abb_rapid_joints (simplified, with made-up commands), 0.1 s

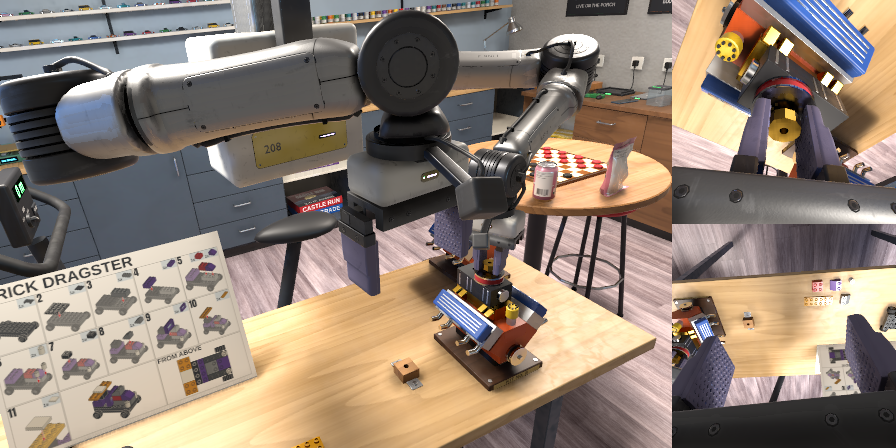R joints 100 28 -89 80 -82 97 -128, 603 -148 432, 0 0 -100, 0 -100 0, 94. L joints 93 46 -116 123 78 -69 9, 411 195 208, 0 0 -100, -94 -35 0, 24. Torso joints 577. Base. Camera 889 -380 645, -79 43 -43, 51 85 -8
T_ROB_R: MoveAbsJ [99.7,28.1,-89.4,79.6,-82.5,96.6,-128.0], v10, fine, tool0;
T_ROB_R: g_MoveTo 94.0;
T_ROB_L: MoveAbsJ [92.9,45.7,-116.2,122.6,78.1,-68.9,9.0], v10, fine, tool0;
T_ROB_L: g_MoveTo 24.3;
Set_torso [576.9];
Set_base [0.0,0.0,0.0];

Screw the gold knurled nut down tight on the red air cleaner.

T_ROB_R: MoveAbsJ [99.7,28.1,-89.1,79.5,-82.5,96.9,-128.0], v20, fine, tool0;
T_ROB_L: MoveAbsJ [95.0,45.1,-118.7,122.8,78.7,-67.3,-19.6], v100, fine, tool0;
T_ROB_L: g_MoveTo 0.0;
Set_torso [575.2];
